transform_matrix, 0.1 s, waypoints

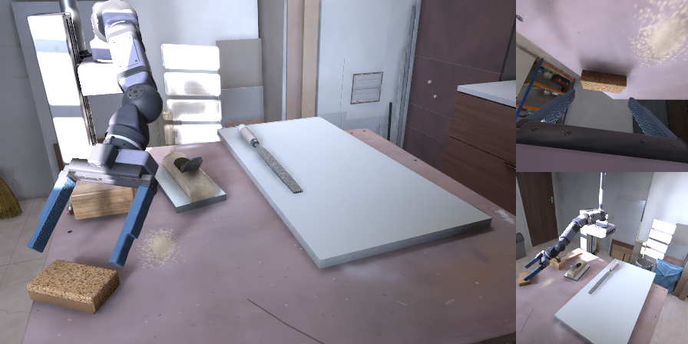R -9 -762 65, -45 -69 -58, 84 -55 0, 128. Camera 106 -1276 402, 27 86 -43, 95 -31 -1
matrix: 0.319 0.837 -0.445 -0.009 0.480 -0.547 -0.685 -0.762 -0.817 0.004 -0.576 0.065; gripper: 0.128

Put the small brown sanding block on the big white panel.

matrix: 0.319 0.837 -0.445 -0.010 0.481 -0.548 -0.685 -0.763 -0.817 0.004 -0.577 0.029
